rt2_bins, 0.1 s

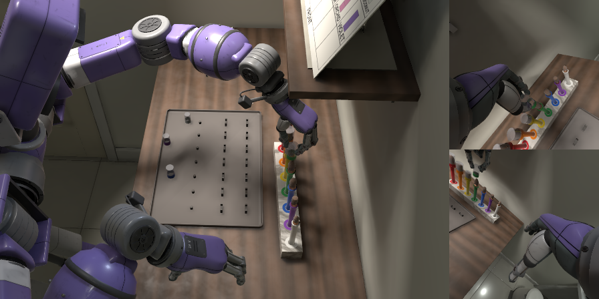R 430 -301 262, 0 0 -100, 100 0 0, 96, tips 15 -12 123, 21 106 124, 4 106 125, -13 107 122. L 671 2 222, -1 0 -100, -84 55 1, 16, tips 15 -29 124, 24 -60 126, 6 -60 125, -10 -43 56. Base. Camera 422 -679 1055, 8 64 -77, 99 -14 -1

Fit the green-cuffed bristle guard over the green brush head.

0 128 128 128 128 128 128 0 128 128 128 128 128 128 128 128 128 128 128 128 128 128 128 128 128 128 251 128 128 128 128 128 128 128 128 128 128 128 128 128 128 128
